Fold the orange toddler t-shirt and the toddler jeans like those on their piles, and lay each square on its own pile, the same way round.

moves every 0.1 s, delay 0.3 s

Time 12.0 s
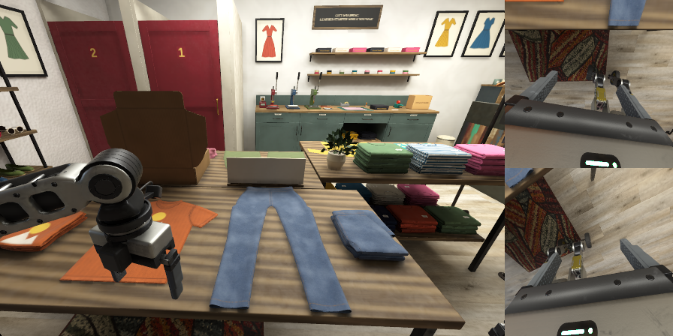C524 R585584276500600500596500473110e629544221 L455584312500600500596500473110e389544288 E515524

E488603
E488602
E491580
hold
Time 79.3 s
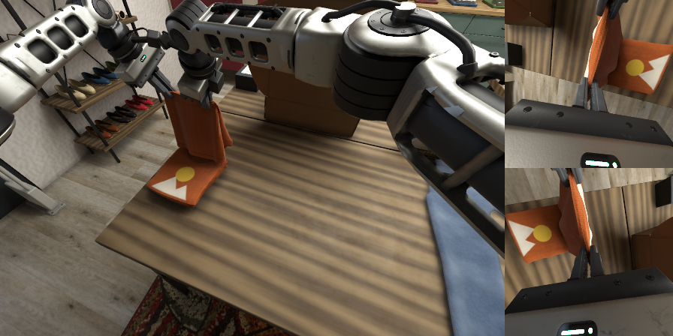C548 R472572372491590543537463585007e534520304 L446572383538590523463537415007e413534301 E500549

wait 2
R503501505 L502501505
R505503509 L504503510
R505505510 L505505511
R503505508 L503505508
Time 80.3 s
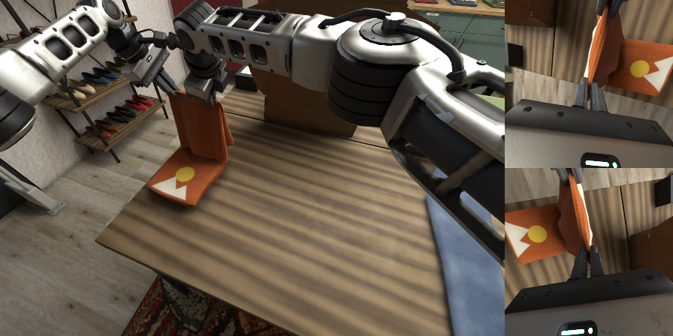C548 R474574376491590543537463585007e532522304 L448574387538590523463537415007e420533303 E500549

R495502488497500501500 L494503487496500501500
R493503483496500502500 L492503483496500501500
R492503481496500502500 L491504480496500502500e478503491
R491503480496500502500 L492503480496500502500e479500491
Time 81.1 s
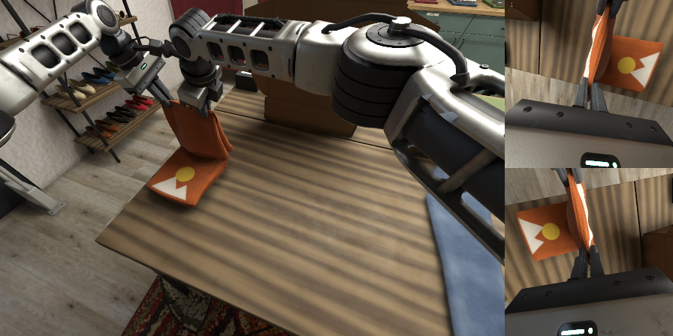C548 R470577368487592536538471588007e535523305 L444577379534593516462529412007e412534300 E500549

R493508484499500501500 L493507484499500501500
R494508485499500501500 L493508485
R494508486500500500500 L494508486500500500500
R494509486501500499500 L494508486501500499500
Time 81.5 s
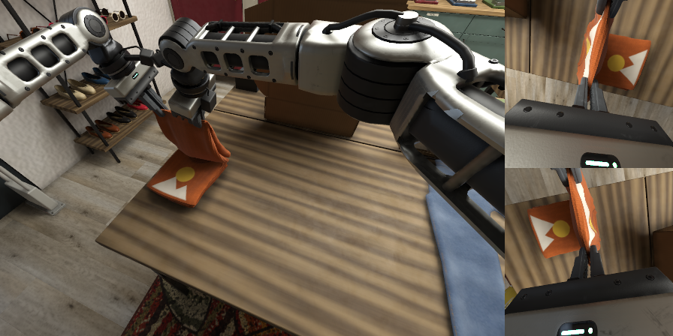C548 R467579360487593534538473588007e536522305 L441579372534593514462527412007e404537295 E500549

R494509486502500499500 L494509487502500498500
R494509487503500499500 L494510487503500498500
R495510488503500498500 L495510488503501499500
R495510489503500498500 L495510489503501499500
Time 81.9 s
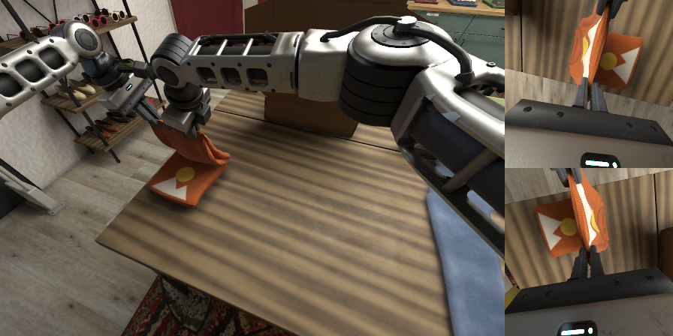C548 R464583354487593534539473588007e537523305 L438583365534593514462527412007e397539289 E500549

R496510490503500499500 L496509491503500499500
R496509491502500499500 L496508492503500499500
R498505494 L498505495
R500501498501500500500 L499502498
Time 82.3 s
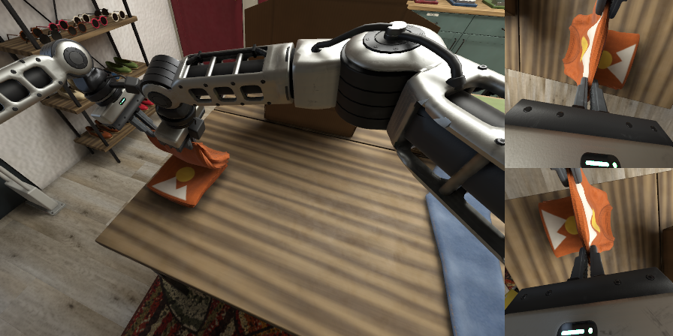C548 R462587349489592538538468587007e535524305 L436587360536592518462532413007e391542283 E500549

hold
hold
R500500500
hold
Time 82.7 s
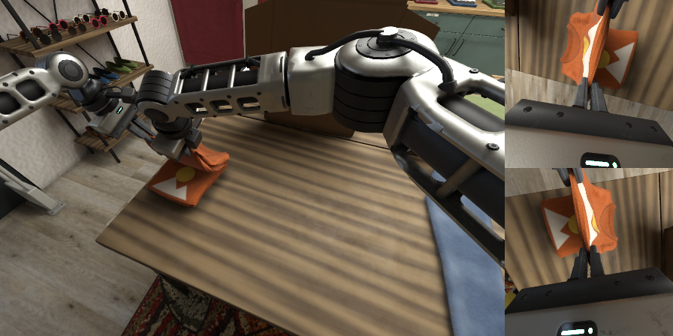C548 R461590346489591540538466586007e535524305 L435590358537591520462534414007e389543279 E500549

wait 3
R499503498501500499500e496498499 L499502498501500499500
R497505495502500499500e496497498 L498505495502500499500
R496507493503500499500 L496508492502500499500
R496509491503500499500 L496509492503500498500
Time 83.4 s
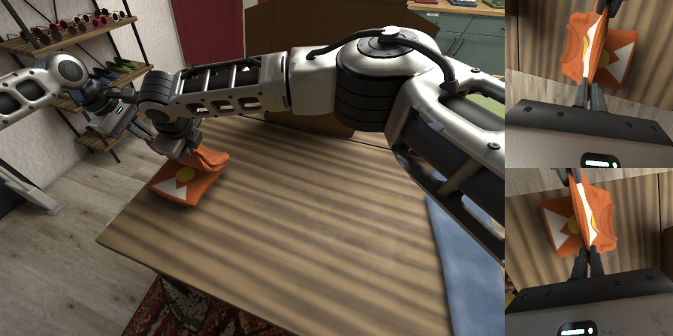C548 R461590346489591541538466586007e535524305 L435590357537591520462535414007e389543279 E500549

R496511491503500498500 L496510491504500498500
R495513490504500498500 L496512490504500498500
R495514490505500498500 L495514489504500498500
R495514490505500498500 L495515489504500498500
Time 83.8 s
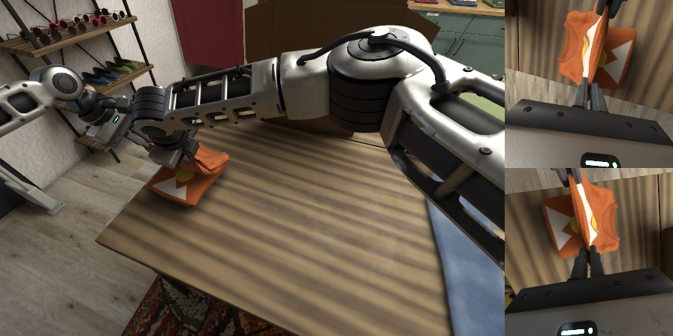C548 R459593343491589544537462585007e533524304 L433593354539589524463539416007e386544275 E500549

R496515490504500498500 L495515490505500498500
R496516489504500498500e493517497 L496516490505500498500e495501490
R496517490505500498500e493522496 L496517490505500498500
R496517491505500498500e493523495 L495517491505500498500
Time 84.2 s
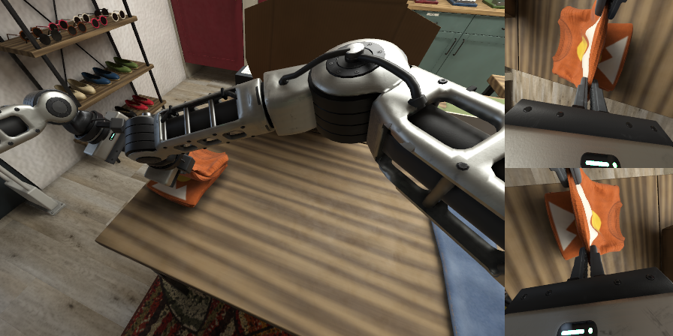C548 R457599339494586550536455582007e528527303 L431599350541586529464545418007e382545268 E500549

R496517492505500498500e494524494 L496517491505500498500
R496517492505500498500e496522494 L497517492504500498500
R497516493505500498500e495522493 L497516494504500498500
R498515495504500498500e496522493 L497515495504500498500
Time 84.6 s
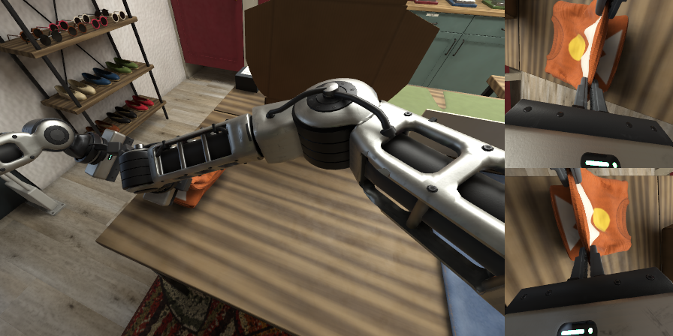C548 R455607334496583556534449579007e525535301 L430607346544583535465552422007e379546262 E500549

R498514496504500498500e498525491 L498514495504500498500
R498513496504500498500e499526490 L498514496504500498500
R499510497504500499500e500522492 L498511497504500498500
R500507498e501515495 L498509498503500499500
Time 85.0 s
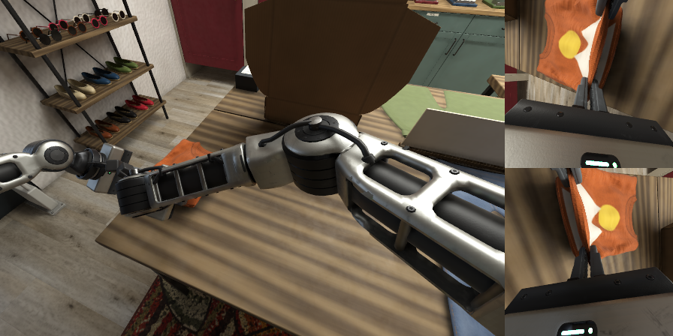C548 R454613332498579561533443575007e523545298 L428613343546579540467557425007e378547258 E500549

R500504500501500499500e500509496 L499505499
hold
hold
hold
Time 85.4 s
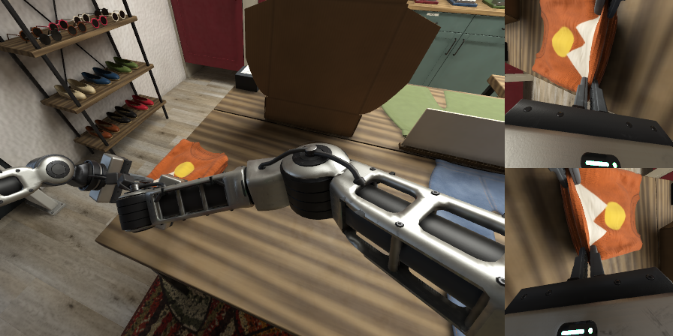C548 R454617331499577564532439573007e523554295 L428618342548576544468561428007e377548256 E500549

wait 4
R501500500500500500529 L500500500500500500529
L501500500
R500500499
hold
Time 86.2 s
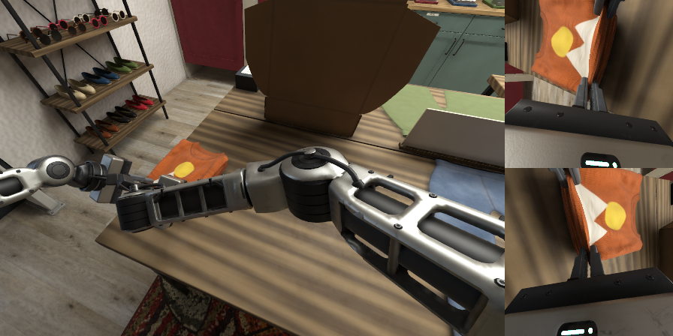C548 R453617331500577564531439573007e523555294 L428618342548576544468561428007e377548256 E500549

hold
hold
hold
hold
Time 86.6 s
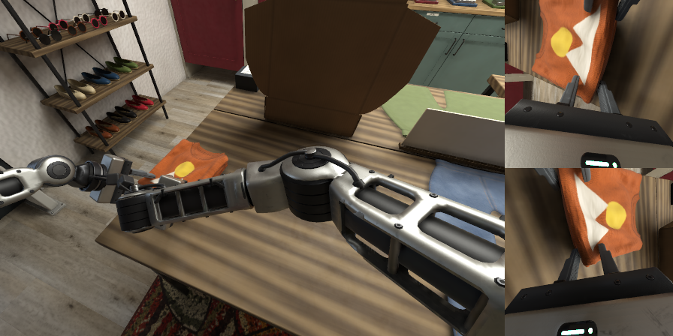C548 R454617330500577564532439573036e523555294 L428618342547576544468561428036e377548256 E500549

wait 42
L500499500
R500499499 L500498499
R500498498 L499497498
R499496496499500501500 L499495497499500501500
R498493495497500502500 L499491496497500501500
R497488494496500502500 L498487494496500501500
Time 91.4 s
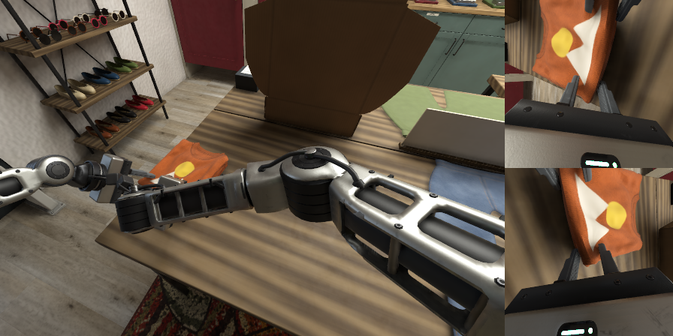C548 R454617330500577564531439573036e523555294 L428617341547576544468561428036e377548255 E500549

R498484495495500502500 L497485495495500502500
R499483497493500503500 L498484497494500503500
R500485500492500503500 L500484499492500504500
R500486501492500503500 L501485500492500504500
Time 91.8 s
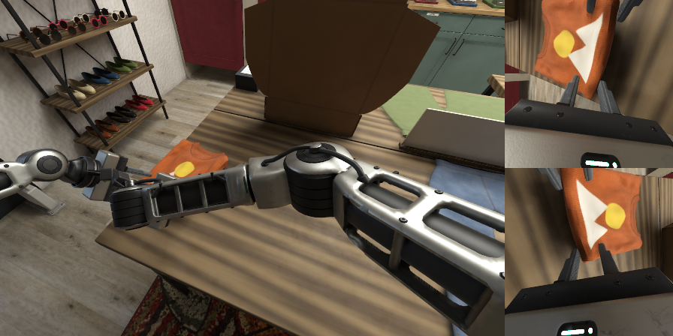C548 R453613328498579561533443575036e524554295 L427613339546579540467557425036e376546254 E500549

R500487501493500503500 L501487501493500503500
R500488501495500503500 L501489501494500502500
R500492501496500502500 L500493501496500502500
L500497501498500501500
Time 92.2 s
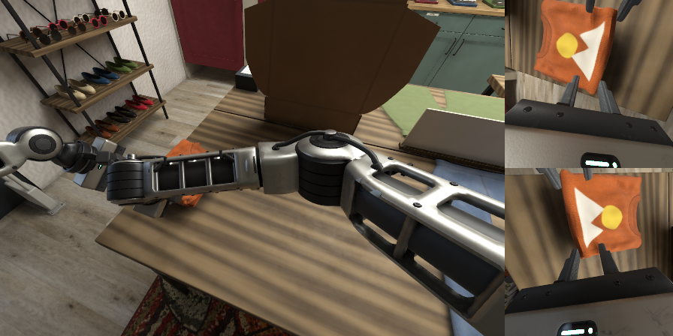C548 R453606328494586551535454581036e527551298 L427606339542585531464547419036e376543256 E500549

hold
R500500500 L500500500
hold
R504498499500501500514 L500498499499498500514
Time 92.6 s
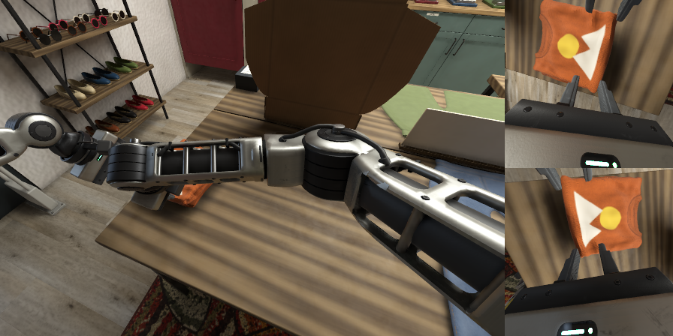C548 R453604328492588547536459583036e529550299 L427604339540588527463542417036e377543259 E500549

R512494498499504501500 L500494496498494499500
R519491497498506502500 L500491494497491499500
R522490496497507502500e519496508 L500489494496489500500
R523489495496507501500 L500488494496488500500
R524489495496507502500 L500489493496488499500
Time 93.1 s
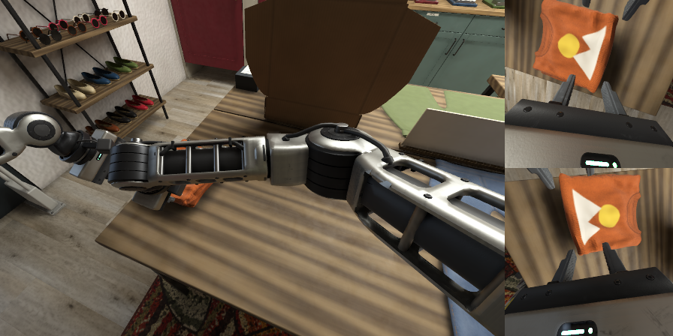C548 R455603327493588547539459583050e531550300 L427603338539588527467541415050e377543258 E500549

R526488495497508502500 L500489491495488499500
R527488495497508502500 L500488491495487500500
R528488495496508502500 L501487491495486500500
R530488494496509502500 L500488491495485500500
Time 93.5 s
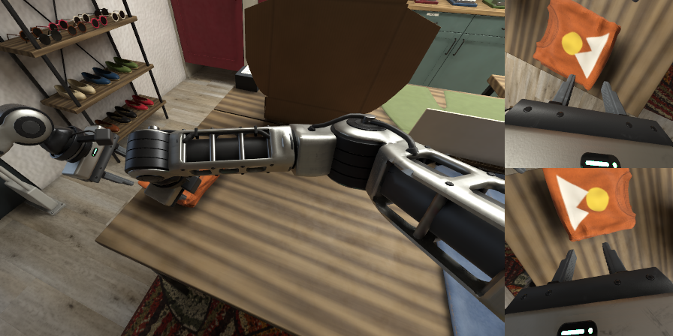C548 R465598325495590543548465580050e540549303 L427598336535589529483536408050e376540256 E500549

R531488493496509502500 L500488490494485499500
R531489493495509502500 L501488490494484499500
R532489493495510503500e528499500 L501488490494484499500
R533490493496510503500e530495500 L501489490494484499500
